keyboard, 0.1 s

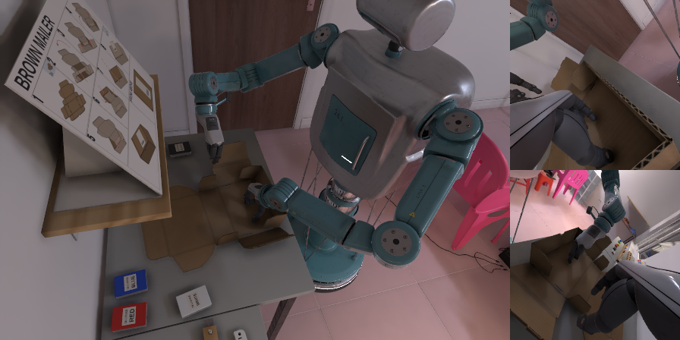R -77 694 691, -11 99 -2, 37 2 -93, 27, tips 15 15 125, 15 71 126, 6 43 74. L 56 805 568, -24 97 -9, 37 0 -93, 38, tips 13 -10 124, 14 -81 125, 6 -43 73. Base. Camera 822, 6 73 68, 100 -9 0

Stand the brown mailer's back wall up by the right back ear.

R> a4 f6 s7 i1 l1 x10 thumb 0 3 0 L> z4
